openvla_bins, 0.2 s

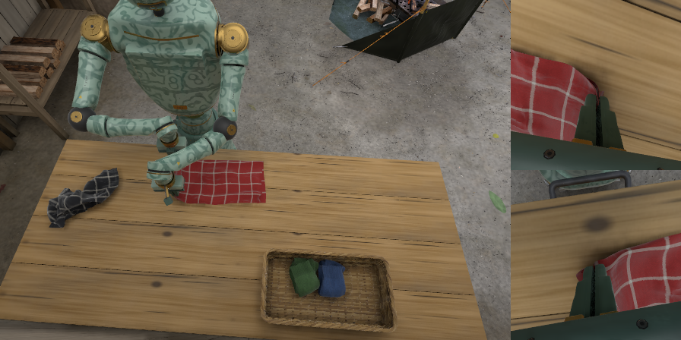R -332 -55 1241, 0 48 88, 100 -3 2, 2. L -321 92 1160, 1 44 90, -100 2 0, 3. Base. Camera 1900, 1 -48 -88

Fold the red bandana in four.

131 124 120 128 127 128 10 131 124 120 128 126 130 0 128 128 128
